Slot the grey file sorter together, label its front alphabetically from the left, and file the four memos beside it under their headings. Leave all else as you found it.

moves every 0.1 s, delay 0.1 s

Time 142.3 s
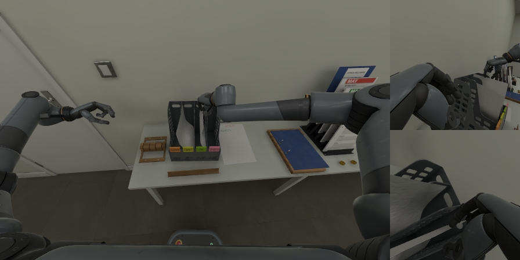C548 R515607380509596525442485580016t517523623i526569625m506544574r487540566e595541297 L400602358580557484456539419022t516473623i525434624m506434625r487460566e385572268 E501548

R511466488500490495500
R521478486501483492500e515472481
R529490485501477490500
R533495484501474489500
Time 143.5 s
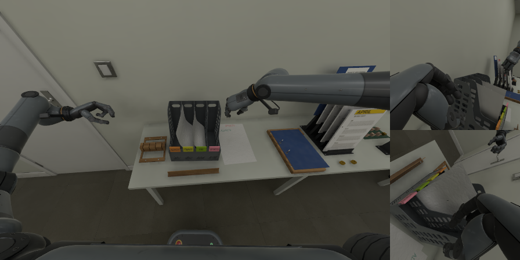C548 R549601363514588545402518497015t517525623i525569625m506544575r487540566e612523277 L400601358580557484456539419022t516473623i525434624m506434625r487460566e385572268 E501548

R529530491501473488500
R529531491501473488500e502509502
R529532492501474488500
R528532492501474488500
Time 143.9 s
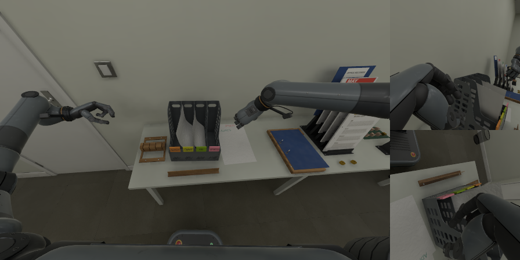C548 R561614359510585551415534460015t517525623i525569625m506544575r487540566e614529276 L400602358580557484456539419022t516473623i525434624m506434625r487460566e385572268 E501548

R526532492502474489500
R521532494502474489500
R516533495501474488500
R509533496501474488500e492509513
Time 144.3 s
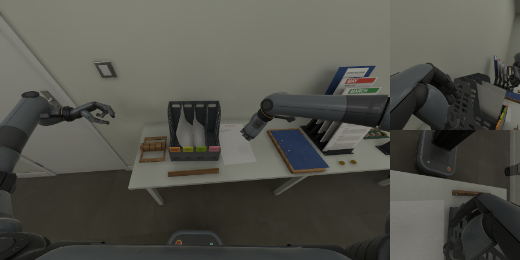C548 R571628357503583556443547433015t517525623i525569625m506544575r487540566e614534278 L400602358580557484456539419022t516473623i525434624m506434625r487460566e385572268 E501548

R504534497502474489500e490511516
R498535499502474489500e489513516
R495537499502474488500e486516519
R493538500502474488500e484516519
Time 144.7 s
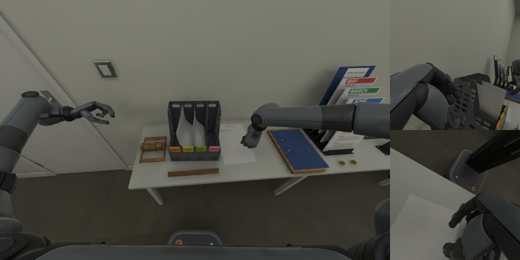C548 R572643356494582557481555419015t517525623i525569625m506544575r487540566e611539284 L400602358580557484456539419022t516473623i525434624m506434625r487460566e385572268 E501548

R492539502502475489500e482518519
R493541503501480492500
R495542505501487494500
R498540506501494497500
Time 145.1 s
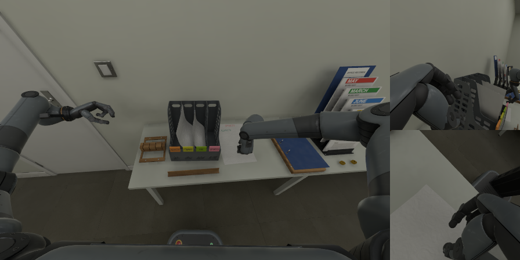C548 R569660357487582556516557420015t517525623i525569625m506544575r487540566e603547292 L401601358580557484456539419022t516473623i525434624m506434625r487460566e385572268 E501548

R499536506
R500526505
R500516503500500500500
R500507501
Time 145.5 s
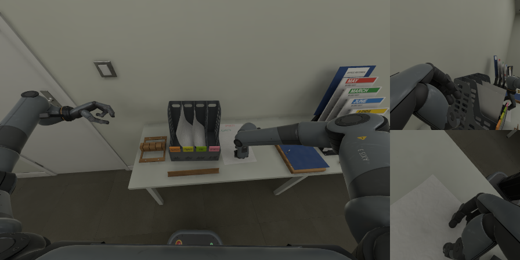C548 R569674360486582556520557420015t517525623i525569625m506544575r487540566e597559296 L400601358580558484456539419022t516473623i525434624m506434625r487460566e384572268 E501548

hold
hold
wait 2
R500505500
R500510500
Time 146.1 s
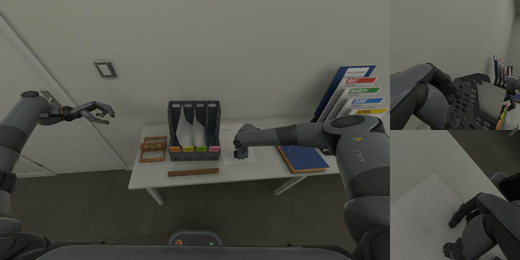C548 R569675360486582555520557420015t517525623i525569625m506544575r487540566e596560296 L400601358580557484456539419022t516473623i525434624m506434625r487460566e385572268 E501548

R500510499e495505502
R501506496e498500501
R502503482
R504502467
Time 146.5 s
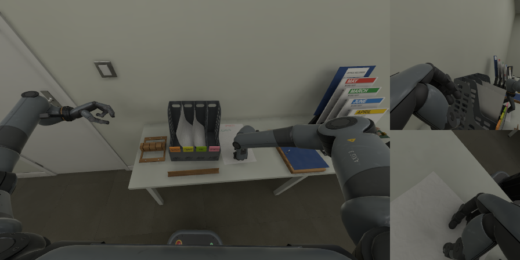C548 R569678359486582556520557420013t517525623i525565624m506544575r487540566e595562297 L400601358580557484456539419022t516473623i525434624m506434625r487460566e385572268 E501548

R506502458i501505501
R506501456i501506502
R505501455i501507502e521489483
R505501455i501507502e518491485
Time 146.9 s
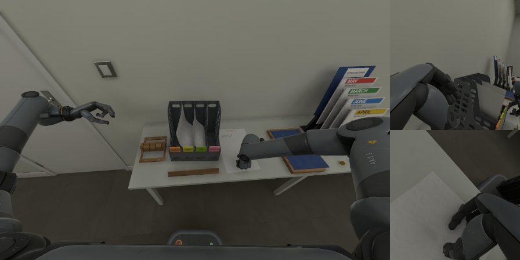C548 R571678344487582556520557421013t517525623i525564624m506544575r487540566e603558291 L400601358580557484456539419022t516473623i525434624m506434625r487460566e385572268 E501548

R505502455i501508502
R505501458i501509502
R504494473
R503488486501500501500i501510501
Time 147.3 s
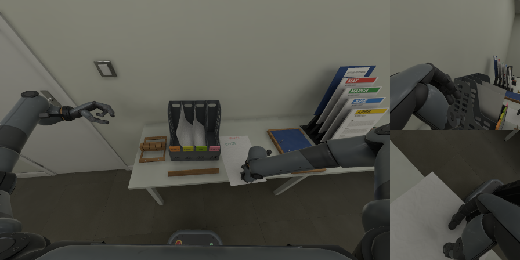C548 R573678326487582556520557421013t517525623i525565625m506544575r487540566e611554284 L401601358580557484456539419022t516473623i525434624m506434625r487460566e385572268 E501548

R503489478507500502500i501505500
R505495461513500504500i500497499
R506500450516500505500i500495499
R505504450517499505500i500495499
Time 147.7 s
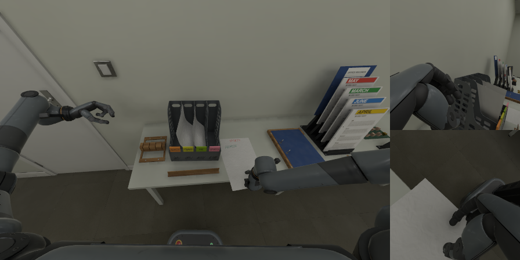C548 R575674315485576563518565426017t517525623i526573626m506544575r487540566e619552272 L401601357580557484456539419022t516473623i525434624m506434625r487460566e385572267 E501548

R502511465518498505500
R498518480518497506500i500499500
R496523490517496506500
R496522495516496505500
